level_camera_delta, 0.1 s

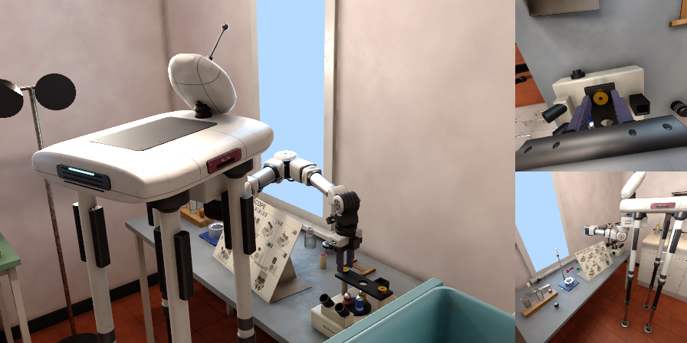R 258 851 1477, 0 100 -1, 76 0 65, 37. Base. Camera 1026, -1 33 94, 100 3 0

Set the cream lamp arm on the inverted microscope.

R493474524495485498518 B500500500
